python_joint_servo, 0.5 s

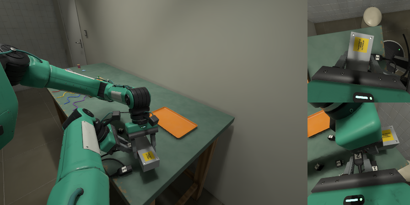R joints 80 1 -103 112 -147 85 98, 471 158 81, 63 24 -74, 35 -94 0, 26. L joints 49 40 -53 114 68 -89 -10, 538 131 80, 11 -32 -94, -94 -35 1, 62. Torso joints 663. Camera 540 -264 510, 6 88 -48, 100 -6 2
right.servo_j([1.390, 0.012, -1.805, 1.948, -2.567, 1.490, 1.705])
right.gripper.move(0.026)
left.servo_j([0.847, 0.692, -0.924, 1.987, 1.178, -1.547, -0.167])
left.gripper.move(0.062)
torso.move(0.663)

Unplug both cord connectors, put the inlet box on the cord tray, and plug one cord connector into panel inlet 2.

right.gripper.move(0.014)
left.servo_j([0.848, 0.692, -0.923, 1.987, 1.180, -1.548, -0.167])
left.gripper.move(0.047)
